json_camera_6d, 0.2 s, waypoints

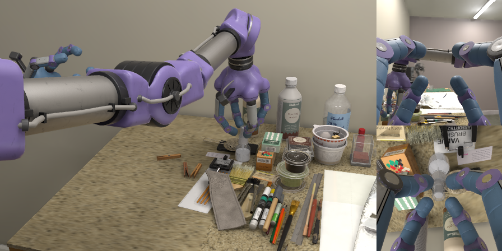R 145 4 1178, 10 83 55, -29 -51 81, 31, tips 0 -24 179, 26 0 179, 0 26 179, -26 0 179. L -267 -140 1056, 74 -40 -54, -66 -31 -68, 56, tips 0 37 179, 38 0 179, 0 -38 179, -38 0 179. Camera 601, -2 -91 -42
{"right": {"position": [0.145, 0.004, 1.178], "rotation": [-0.953, 0.240, -0.187, -0.287, -0.505, 0.814], "gripper": 0.031, "thumb": [0.000, -0.024, 0.179], "index": [0.026, 0.000, 0.179], "middle": [0.000, 0.026, 0.179], "ring": [-0.026, 0.000, 0.179]}, "left": {"position": [-0.267, -0.140, 1.056], "rotation": [-0.105, -0.865, 0.490, -0.661, -0.307, -0.684], "gripper": 0.056, "thumb": [0.000, 0.037, 0.179], "index": [0.038, 0.000, 0.179], "middle": [0.000, -0.038, 0.179], "ring": [-0.038, 0.000, 0.179]}}

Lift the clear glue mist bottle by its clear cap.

{"right": {"position": [0.145, 0.008, 1.180], "rotation": [-0.952, 0.243, -0.185, -0.287, -0.507, 0.813], "gripper": 0.021, "thumb": [0.000, -0.018, 0.179], "index": [0.021, 0.000, 0.179], "middle": [0.000, 0.021, 0.179], "ring": [-0.021, 0.000, 0.179]}, "left": {"position": [-0.267, -0.140, 1.056], "rotation": [-0.105, -0.866, 0.490, -0.661, -0.307, -0.684], "gripper": 0.056, "thumb": [0.000, 0.038, 0.179], "index": [0.038, 0.000, 0.179], "middle": [0.000, -0.038, 0.179], "ring": [-0.038, 0.000, 0.179]}}
